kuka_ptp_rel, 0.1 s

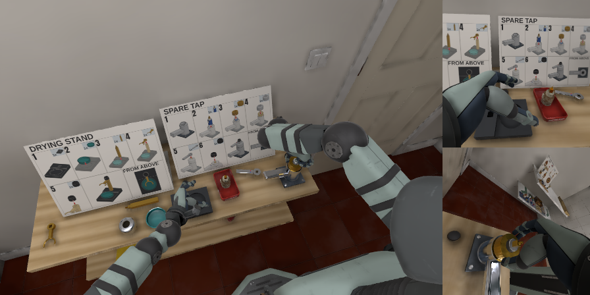R joints 114 -16 21 69 71 -58 91, 492 -161 115, 1 1 -100, -54 -84 -1, 50, tips 7 7 104, 19 70 106, 5 69 105, -8 36 46. L joints 110 80 39 128 0 20 -34, 465 215 126, 23 -73 -65, -95 -30 0, 80, tips 13 7 104, 20 -86 105, 5 -85 105, -8 -34 55. Torso joints 778. Base. Camera 109 218 909, 55 -13 -83, -28 -96 -3

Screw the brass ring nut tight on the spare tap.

R: PTP_REL {A1 2.67, A2 0.51, A3 0.94, A4 1.98, A5 0.34, A6 0.29, A7 -0.78}
R: GRIP(58.8)
R: SET_thumb({thumb_x 1.4, thumb_y 1.3, thumb_z 0.5})
R: SET_index({index_x 0.5, index_y -1.6, index_z 0.0})
R: SET_middle({middle_x 0.5, middle_y -2.1, middle_z 0.0})
R: SET_ring({ring_x 0.0, ring_y -0.1, ring_z 1.2})
L: PTP_REL {A1 0.34, A2 3.14, A3 -0.46, A4 -2.14, A5 0.39, A6 -2.63, A7 -1.43}
